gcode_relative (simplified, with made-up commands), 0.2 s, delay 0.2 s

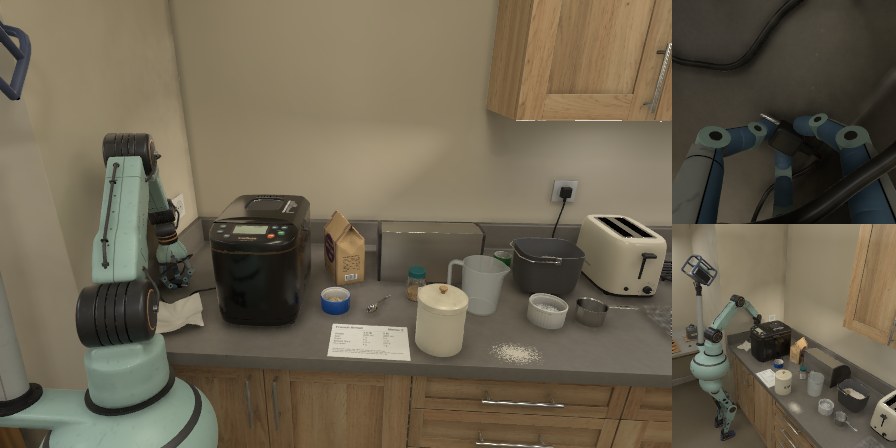R 509 145 18, 0 -8 -100, 0 100 -8, 22, tips 0 -17 145, 18 9 146, -18 9 146. Base. Camera -655 -469 699, 93 7 -37, 7 -100 -1

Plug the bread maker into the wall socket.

G91 G1 X0.0 Y-4.6 Z18.4 A0.0 B0.0 C0.0 S7.6
